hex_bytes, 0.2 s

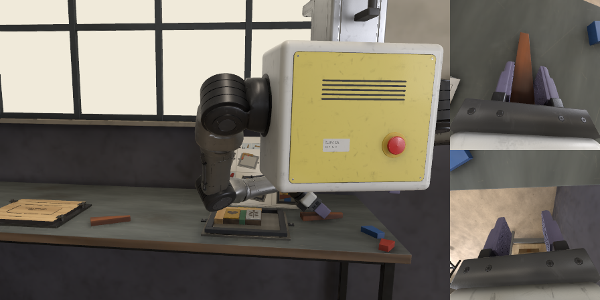R 587 314 1189, -10 99 0, -4 0 100, 49. L 361 409 1211, 76 64 3, 4 0 -100, 33. Base. Camera 1288, 0 15 99, 100 -1 0

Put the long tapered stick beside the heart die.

8008008008008008007AD8248007E2800800800FFF800800800
